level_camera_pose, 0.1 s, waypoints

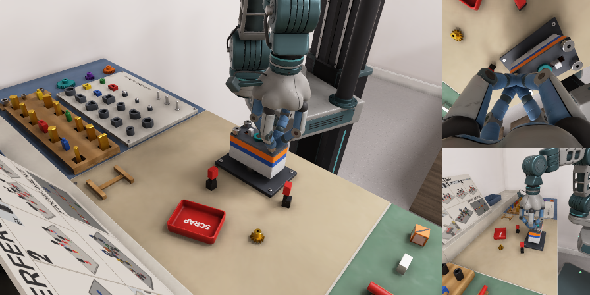R 124 410 583, 0 100 0, 55 0 84, 1, tips 0 -10 156, 10 0 156, 0 10 156, -10 0 156. Base. Camera 537, 2 60 80, 100 -3 0
R531602396500600500555500584001t500500500i500500500m500500500r500500500 B500500500

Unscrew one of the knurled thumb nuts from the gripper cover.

R531603396500600500559500581020t500491501i511500501m500510501r489500501 B501500499
